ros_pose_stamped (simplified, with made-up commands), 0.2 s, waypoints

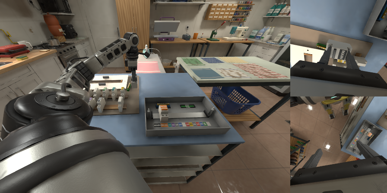R 279 -42 443, 0 0 -100, 0 100 0, 110. L 414 520 134, 0 0 -100, -63 -78 0, 44. Base. Head 48 39. Camera 97 64 425, 52 58 -63, 74 -67 0
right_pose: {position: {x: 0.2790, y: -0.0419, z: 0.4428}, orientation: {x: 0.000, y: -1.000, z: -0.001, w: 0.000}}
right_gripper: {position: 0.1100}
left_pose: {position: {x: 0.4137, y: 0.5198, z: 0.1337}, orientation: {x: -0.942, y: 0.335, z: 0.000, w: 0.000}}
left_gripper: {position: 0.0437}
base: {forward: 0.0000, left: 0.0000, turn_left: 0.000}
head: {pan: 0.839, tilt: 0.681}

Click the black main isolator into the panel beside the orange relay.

right_pose: {position: {x: 0.2788, y: -0.0418, z: 0.4429}, orientation: {x: 0.000, y: -1.000, z: -0.001, w: 0.000}}
left_pose: {position: {x: 0.4106, y: 0.5055, z: 0.1602}, orientation: {x: -0.904, y: 0.428, z: 0.000, w: 0.000}}
left_gripper: {position: 0.0341}
base: {forward: 0.0000, left: 0.0000, turn_left: 0.001}
head: {pan: 0.839, tilt: 0.680}
